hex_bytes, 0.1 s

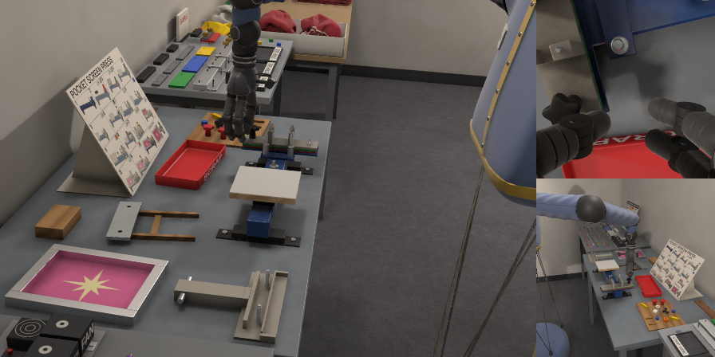R -34 678 1756, 0 100 0, -41 0 -91, 31, tips 0 -25 175, 15 29 178, -15 29 178. Base. Camera 801, 2 42 91, 100 -5 0

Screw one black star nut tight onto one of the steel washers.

7CE78F802800800800C4C8007E8807800800800800800800804800802
